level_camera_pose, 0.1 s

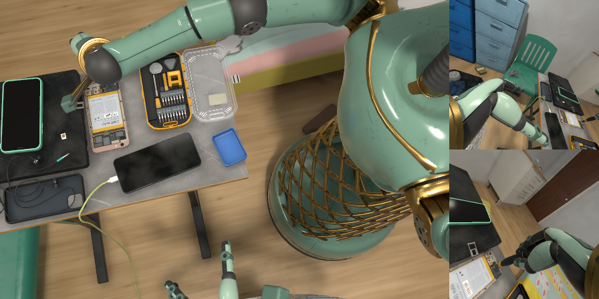R -240 739 394, -3 100 8, -54 -9 83, 4, tips 13 31 104, 20 48 104, 6 47 105. L -35 641 27, -38 45 81, 78 -32 54, 81, tips 13 10 103, 18 -89 104, 3 -89 105. Camera 853, 0 95 30, 100 0 0
R440685348497600508446491583004t500500500i500500500m500500500 L491660257462545581578468554081t500500500i500500500m500500500

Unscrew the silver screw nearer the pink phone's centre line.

R440684348497600508446491583000t502516494i497489495m499493496
